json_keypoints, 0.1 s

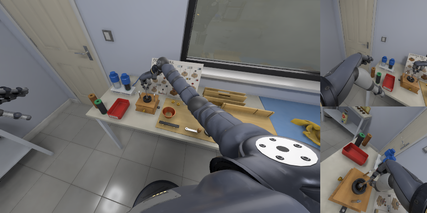R 708 -180 189, 5 6 -100, 63 77 7, 0, tips 16 38 124, 17 54 126, 6 45 63, -10 43 56, -22 42 51. L 542 296 401, 28 -70 -65, -95 -12 -28, 96, tips 15 12 123, 21 -106 124, 4 -106 125, -13 -107 122, -28 -104 102. Base. Head -24 49. Camera 122 -32 672, 60 -27 -75, -41 -91 0
{"right": {"points": [702.6, -186.4, 308.5, 701.7, -187.4, 188.1, 714.4, -172.0, 189.6], "thumb": [15.7, 38.4, 124.0], "index": [16.6, 53.6, 125.7], "middle": [6.4, 44.9, 62.9], "ring": [-10.0, 43.2, 55.6], "little": [-22.0, 41.9, 50.9]}, "left": {"points": [507.8, 380.1, 479.4, 486.7, 288.7, 384.7, 597.1, 302.9, 417.4], "thumb": [15.0, 12.0, 123.1], "index": [21.1, -105.6, 124.2], "middle": [4.0, -106.2, 125.3], "ring": [-12.6, -106.9, 121.5], "little": [-28.1, -104.4, 102.2]}, "base": [0.0, 0.0, 0.000], "head": [-0.418, 0.853]}

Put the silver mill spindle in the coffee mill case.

{"right": {"points": [702.7, -186.3, 306.4, 701.8, -187.5, 186.0, 714.8, -171.7, 187.5], "thumb": [17.2, 49.1, 120.5], "index": [18.5, 42.4, 120.9], "middle": [6.3, 44.4, 63.0], "ring": [-10.3, 42.6, 55.7], "little": [-21.6, 42.0, 51.0]}, "left": {"points": [507.5, 380.0, 479.6, 486.5, 288.7, 384.8, 596.8, 302.8, 417.6]}, "base": [0.1, 0.0, 0.000]}
